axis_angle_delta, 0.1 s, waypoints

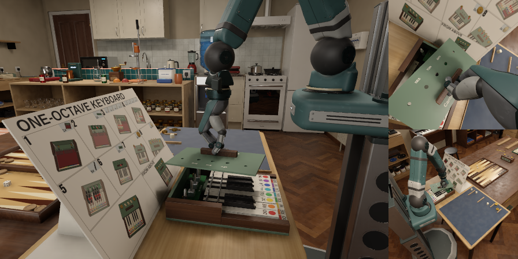R 303 263 118, -60 7 -80, 79 -10 -60, 0, tips 44 64 105, 20 47 120, 6 40 64. Base. Camera 163 828 341, 37 -89 -28, -93 -38 -1

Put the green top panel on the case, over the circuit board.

position: 0.0 1.0 0.1; rotation: 0.02 0.00 -1.00 13.3; thumb: -1.2 -0.2 0.4; index: 0.0 0.0 0.0; middle: 0.0 0.0 0.1
base: 0.1 0.0 0.0
